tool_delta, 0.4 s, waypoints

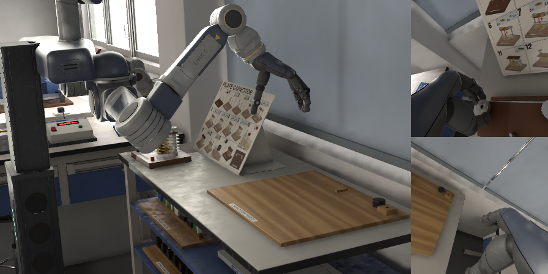R 156 292 1430, 0 100 0, 99 0 15, 96, tips 15 -12 123, 21 106 124, 4 106 125, -13 107 122, -28 104 102. L -195 514 2372, -1 100 -1, -54 -1 -84, 20, tips 16 -29 124, 23 -65 125, 6 -64 125, -10 -41 58, -21 -40 52. Base. Camera 651, -1 24 97, 100 5 0

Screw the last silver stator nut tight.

R500500500t500500500 L501499500501500561485t500485495i499506498m500508497r499499499l500499499
